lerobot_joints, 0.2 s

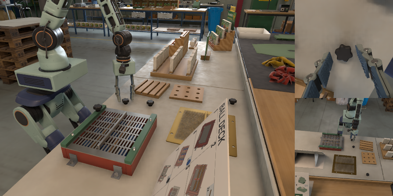R joints -21 25 -14 132 14 24 50, 378 48 41, 0 -1 -100, -81 -58 0, 51. Torso joints 339. Base. Camera 767 -768 500, -28 84 -46, 95 32 0
{"j1.pos": -21.0, "j2.pos": 25.1, "j3.pos": -14.2, "j4.pos": 131.9, "j5.pos": 13.7, "j6.pos": 24.3, "j7.pos": 50.1, "grip.pos": 37, "t1.pos": 339.2, "forward.pos": 0.0, "left.pos": 0.0, "turn_left.pos": 0.0}

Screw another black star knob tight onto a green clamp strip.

{"j1.pos": -20.0, "j2.pos": 26.8, "j3.pos": -13.1, "j4.pos": 132.1, "j5.pos": 14.8, "j6.pos": 22.3, "j7.pos": 49.1, "grip.pos": 37, "t1.pos": 339.2, "forward.pos": 0.0, "left.pos": 0.0, "turn_left.pos": 0.0}
